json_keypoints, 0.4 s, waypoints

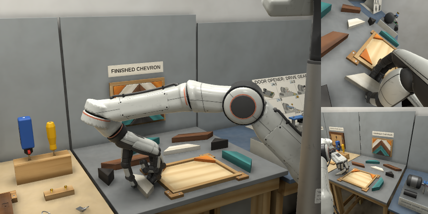R 378 486 25, 1 -2 -100, 34 -94 2, 38, tips 21 37 176, 33 96 178, 9 96 178, -14 57 91, -30 56 82. Base. Camera -673 541 533, 96 -11 -24, -12 -99 -3
{"arm": {"points": [375.9, 488.1, 144.8, 367.8, 512.8, 24.1, 387.4, 458.4, 25.5], "thumb": [21.5, 37.1, 176.3], "index": [33.2, 96.3, 177.9], "middle": [9.0, 96.0, 177.5], "ring": [-14.1, 57.3, 90.9], "little": [-30.4, 55.7, 82.1]}, "base": [0.0, 0.0, 0.000]}

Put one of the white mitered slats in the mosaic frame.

{"arm": {"points": [376.7, 487.0, 163.6, 371.1, 504.6, 43.1, 385.6, 464.4, 44.1], "thumb": [22.3, 46.9, 174.6], "index": [32.8, 92.2, 177.3], "middle": [9.0, 91.2, 176.8], "ring": [-14.0, 58.3, 84.7], "little": [-29.0, 57.5, 76.8]}}
